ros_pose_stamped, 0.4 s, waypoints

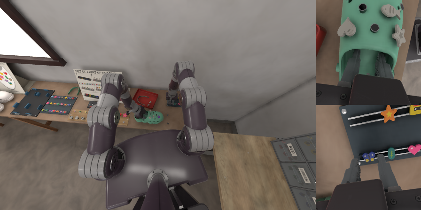R 471 -243 47, 1 0 -100, -31 -95 0, 34. L 376 6 51, -13 -40 -91, -95 30 0, 30. Base. Head -13 61. Camera 7 -15 897, 47 -11 -87, -23 -97 0
right_pose: {position: {x: 0.4710, y: -0.2433, z: 0.0467}, orientation: {x: -0.987, y: 0.159, z: -0.004, w: 0.000}}
right_gripper: {position: 0.0344}
left_pose: {position: {x: 0.3759, y: 0.0065, z: 0.0515}, orientation: {x: 0.576, y: -0.789, z: 0.128, w: 0.174}}
left_gripper: {position: 0.0302}
base: {forward: 0.0000, left: 0.0000, turn_left: 0.000}
head: {pan: -0.228, tilt: 1.063}

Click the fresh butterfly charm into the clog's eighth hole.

right_pose: {position: {x: 0.4722, y: -0.2450, z: 0.0275}, orientation: {x: -0.988, y: 0.155, z: -0.003, w: 0.001}}
left_pose: {position: {x: 0.3760, y: 0.0058, z: 0.0504}, orientation: {x: 0.576, y: -0.788, z: 0.128, w: 0.174}}
